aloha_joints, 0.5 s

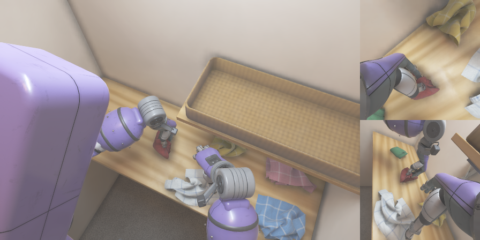R joints 23 20 -6 128 44 -97 -21, 380 -130 963, 0 0 -100, 65 76 0, 96, tips 15 -12 123, 21 106 124, 4 107 125, -13 107 122. L joints 48 13 -40 88 26 -97 37, 447 55 860, -46 1 -89, -88 4 47, 0, tips 17 -43 122, 21 -59 125, 3 -56 124, -12 -53 122. Torso joints 505. Base. Camera 132 -212 1748, 42 26 -87, 44 -90 -5
[0.840, 0.226, -0.705, 1.531, 0.446, -1.698, 0.644, 0.00, 0.017, -0.043, 0.122, 0.021, -0.059, 0.125, 0.003, -0.056, 0.124, -0.012, -0.053, 0.122, 0.401, 0.348, -0.103, 2.233, 0.765, -1.686, -0.361, 1.00, 0.015, -0.012, 0.123, 0.021, 0.106, 0.124, 0.004, 0.107, 0.125, -0.013, 0.107, 0.122, 0.505, 0.000, 0.000, 0.000]

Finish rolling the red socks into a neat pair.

[0.944, 0.210, -0.753, 1.370, 0.559, -1.716, 0.674, 0.00, 0.021, -0.080, 0.099, 0.019, -0.031, 0.112, 0.004, -0.045, 0.118, -0.012, -0.052, 0.122, 0.401, 0.348, -0.103, 2.232, 0.766, -1.686, -0.362, 1.00, 0.015, -0.012, 0.123, 0.021, 0.106, 0.124, 0.004, 0.106, 0.125, -0.013, 0.107, 0.122, 0.505, 0.000, 0.000, 0.000]
